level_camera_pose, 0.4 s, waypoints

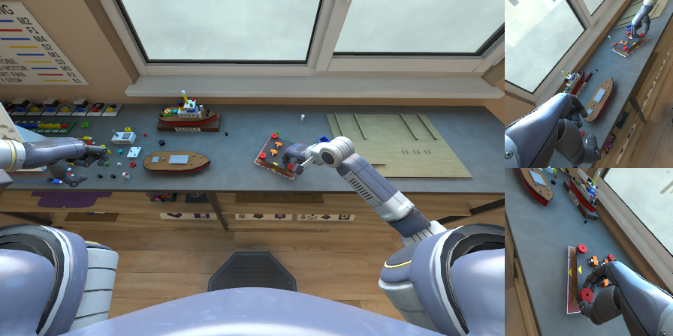R 153 585 380, 0 100 0, -55 0 84, 22, tips 15 29 123, 23 66 125, 6 66 124, -10 40 62, -21 39 56. L -420 401 242, 1 100 0, -48 0 -88, 21, tips 17 -22 107, 17 -72 108, 6 -43 74, -10 -40 66, -21 -39 60. Base. Head 0 57. Camera 633, 0 84 54, 100 0 0
R538646345500600500445500584022t500500500i500500500m500500500r500500500l500500500 L395600311501600500452500412021t500500500i500500500m500500500r500500500l500500500 B500500500 E500500

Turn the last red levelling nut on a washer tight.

R538647345500600500450500587007t502523493i499490498m500490497r500501495l500501497 Lm500500501l500501499
